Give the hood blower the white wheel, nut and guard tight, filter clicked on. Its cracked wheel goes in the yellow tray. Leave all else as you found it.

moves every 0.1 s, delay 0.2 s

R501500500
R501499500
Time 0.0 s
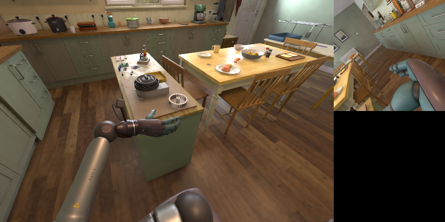C541 R499597351547525585588499452096t515488623i521606624m504606625r487607622l472604602e438617239

R501496500e500497500
R501493500e500494500
R502489500e500489500
R502486500e500486500
R502481499e500481499
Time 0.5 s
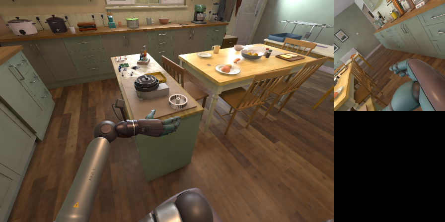C541 R499597351547525585588499452096t515488623i521606624m504606625r487607622l472604602e438618239

R501478499e501477498
R501474499e501474499
R501471500e500474501
R501469500e499473501
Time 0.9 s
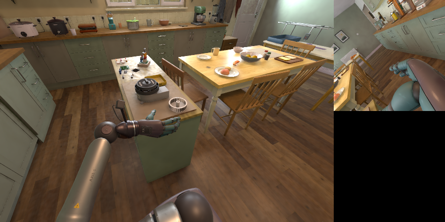C541 R500597351547525585588499452096t515488623i521606624m504606625r487607622l472604602e438619239

R501470500e500473501
R501476500e500477500
R501476500e500477500
R502474500e500475500
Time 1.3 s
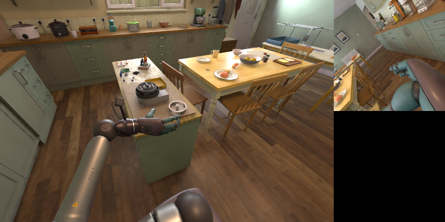C541 R499595351547525585588499452096t515488623i521606624m504606625r487607622l472604602e438617239

R502473500e500474500
R502473500e500474500
R501473500e500474500
R501473500e500473499
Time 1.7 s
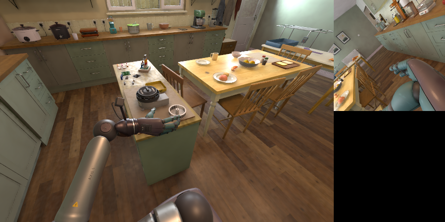C541 R500595351547525585588499452096t515488623i521606624m504606625r487607622l472604602e438618239

R501473500e500473499
R501472500e500473499
R502472500e500473500
R502471500e500472500
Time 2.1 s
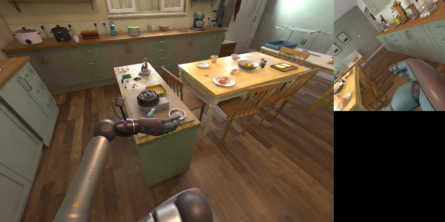C541 R499595351547525585588499452096t515488623i521606624m504606625r487607622l472604602e438618239

R502473500e500473499
R501473500e500473499
R501472499e500473499
R501471499e500473499
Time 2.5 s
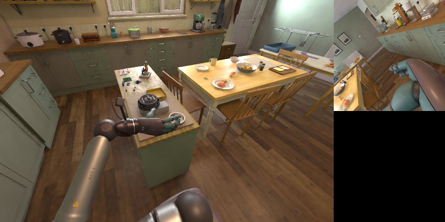C541 R500595351547525585588499452096t515488623i521606624m504606625r487607622l472604602e438618240

R502471500e500472500
R502473500e500473500
R502473500e500473500
R501473500e500474499
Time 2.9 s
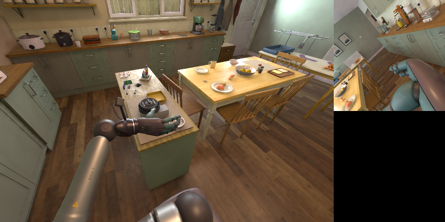C541 R500595351547525585588499452096t515488623i521606624m504606625r487607622l472604602e438618239

R501471500e500472500
R501471500e500472500
R502472500e500473499
R502472500e500473499
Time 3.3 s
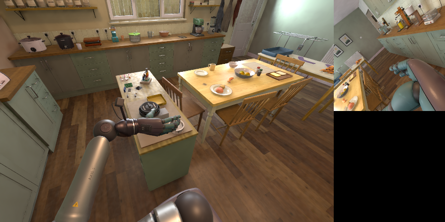C541 R499595351547525585588499452096t515488623i521606624m504606625r487607622l472604602e438618239

R502472500e500473499
R502472499e500473499
R502472499e500473499
R501472499e500473499
